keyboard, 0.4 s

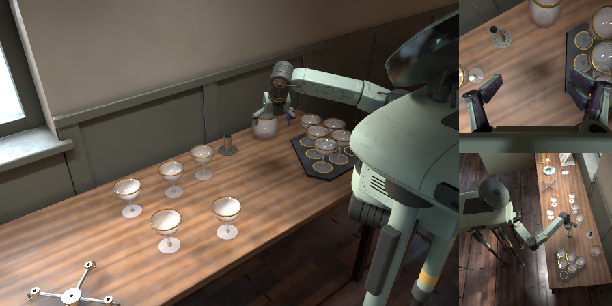R 146 687 1254, -5 91 42, 99 -1 13, 114. Base. Camera 900, -1 55 84, 100 1 0

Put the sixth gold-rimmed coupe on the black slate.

> a96 f1 s6 q14
